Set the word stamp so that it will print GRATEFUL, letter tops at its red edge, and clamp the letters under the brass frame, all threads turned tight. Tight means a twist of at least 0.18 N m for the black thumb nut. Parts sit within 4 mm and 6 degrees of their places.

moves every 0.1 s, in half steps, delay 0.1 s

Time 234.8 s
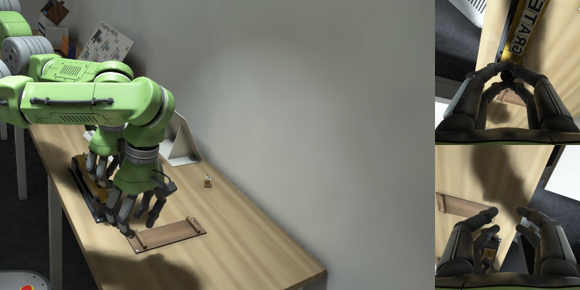C526 R483620395500600500438500422030t518477647i518523647m482523646r482477647e406563402 L459627437500600501562499579000t519504646i518493647m482498644r482504646e394570480

hold
hold
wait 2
L496500504
R497496506 L496500507
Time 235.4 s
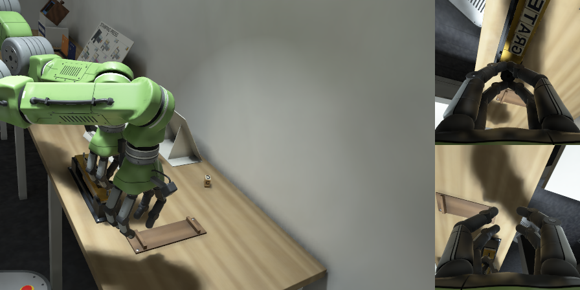C526 R483620395500600500438500422030t518477647i518523647m482523646r482477647e406563402 L459627437500600500562499579000t519504646i518493647m482498644r482504646e394571480

hold
R497498503
hold
hold
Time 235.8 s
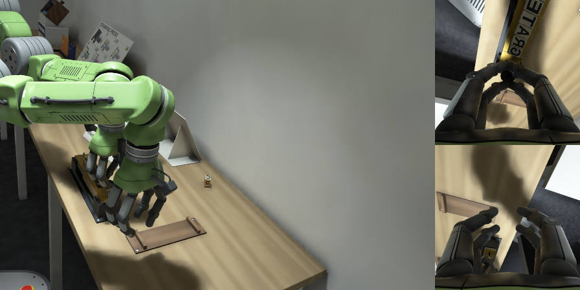C526 R483620395500600500438500422030t518477647i518523647m482523646r482477647e406563402 L459628438500600500562499579000t519504646i518493647m482498644r482504646e394571480

L497502500
L496506499499500501500
L496508499
L497508500
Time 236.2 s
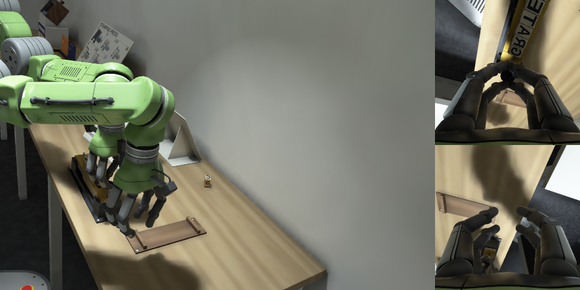C526 R483620395500600500438500422030t518477647i518523647m482523646r482477647e406563402 L459628438500600500562500579000t519504646i518493647m482498644r482504646e394571480

L497506503
L497504503
L497502503
L499502501
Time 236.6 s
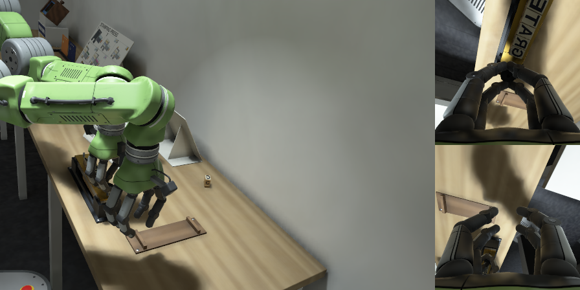C526 R483620395500600500438500422030t518477647i518523647m482523646r482477647e406563402 L459630438500600500562500579000t519504646i518493647m482498644r482504646e394571480

hold
hold
L496500501t499488494i500520490m500512494r500485492
L496504501t499487493i500521489m500513493r500484491
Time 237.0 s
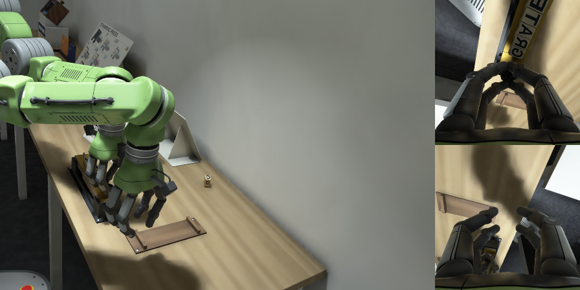C526 R483620395500600500438500422030t518477647i518523647m482523646r482477647e406563402 L459630438500600500562500579000t519504646i518493647m482498644r482504646e394571480

L499506501i500522489r500483491
L499508501500502500500
L497506503500504500500
L497506503500510500500
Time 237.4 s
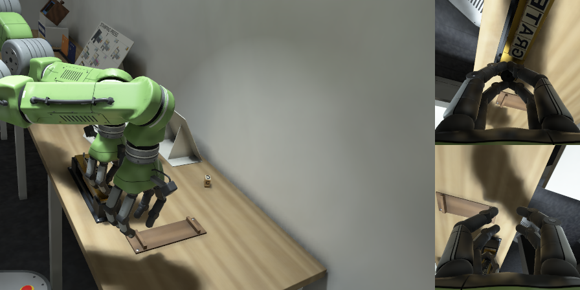C526 R483620395500600500438500422030t518477647i518523647m482523646r482477647e406563402 L459631438500600500562500579000t520504646i518494647m482498644r482504646e394572480

L497502503500522500500
L497502503500536500500t499487493
L497502503500568500500
L497502503500598500500
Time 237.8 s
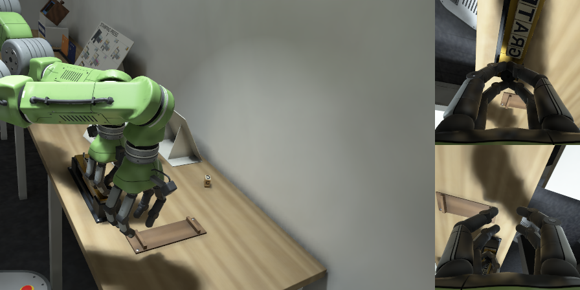C526 R483620395500600500438500422030t518477647i518523647m482523646r482477647e406563402 L459632438499600500573500569000t520504646i518493647m482498644r482505646e394572480

L499502501499614499500
L499502501499618499500
L499502501499618499500
L499500501500618500500
